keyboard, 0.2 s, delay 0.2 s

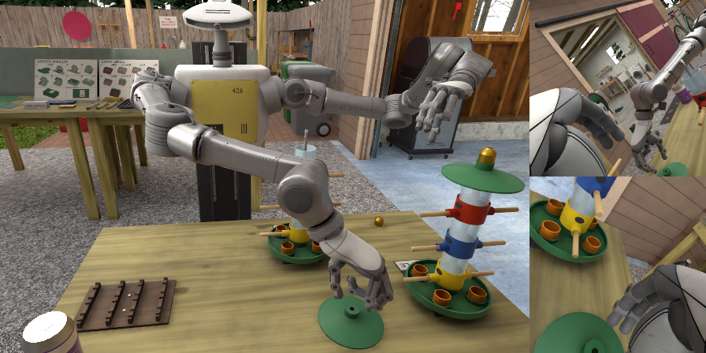R 173 444 451, 0 100 0, 92 0 -39, 39, tips 14 23 134, 26 78 136, 7 79 135, -10 43 71. L 381 201 718, -34 87 -37, 59 50 64, 66, tips 12 -10 134, 25 -92 136, 7 -92 135, -11 -44 72. Base. Camera 513, 1 41 91, 100 -1 0

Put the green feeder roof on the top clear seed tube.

R> d1 f14 w4
